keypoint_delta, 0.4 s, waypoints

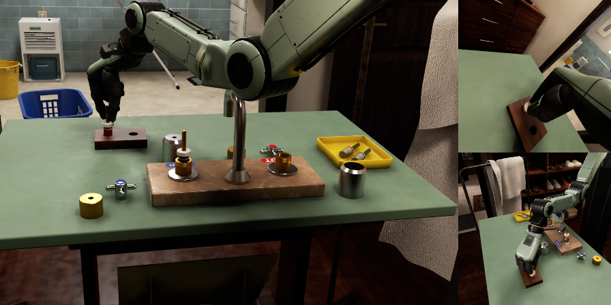R -266 401 1168, 0 100 0, -75 0 66, 0, tips 20 43 149, 22 67 150, 8 53 89, -13 49 79. Base. Camera 1278, 2 39 92, 100 -4 0

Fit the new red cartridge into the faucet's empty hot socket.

R501471499500499501500499501t501510497i502491498m500499493r500500495 B500500500
